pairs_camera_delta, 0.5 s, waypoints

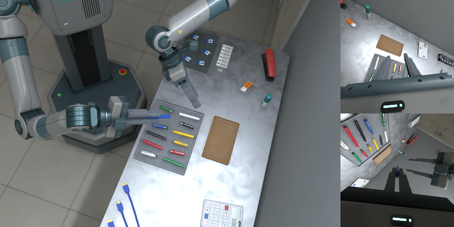R -51 10 1153, 85 -1 52, 28 -83 -48, 11. L 86 -48 1184, 46 68 58, 11 60 -79, 45. Camera 1263, 6 -46 -89

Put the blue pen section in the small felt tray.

R: position x=+22 y=+16 z=-19 rotation rx=+3.7 ry=-18.7 rz=-9.6 grip=-10 | L: position x=-89 y=+31 z=+81 rotation rx=+13.1 ry=+16.2 rz=-1.1 grip=+10
